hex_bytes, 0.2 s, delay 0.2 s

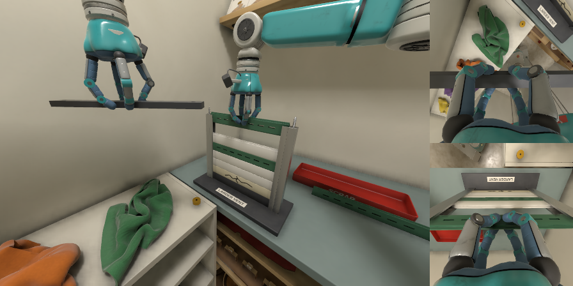R 85 90 425, -1 100 1, -5 -1 100, 11, tips 0 -12 123, 12 0 122, 0 13 123, -13 0 122. L -177 27 297, 1 100 1, 79 -1 61, 36, tips 0 25 122, 25 0 122, 0 -25 122, -24 0 122. Base. Head -12 21. Camera 365, 0 36 93, 100 0 0

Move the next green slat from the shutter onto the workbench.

71777C6C4800800800FFF800800800800800800800800800800800800800800800800800800D3E800800800800800800800800800800800800800800800800800
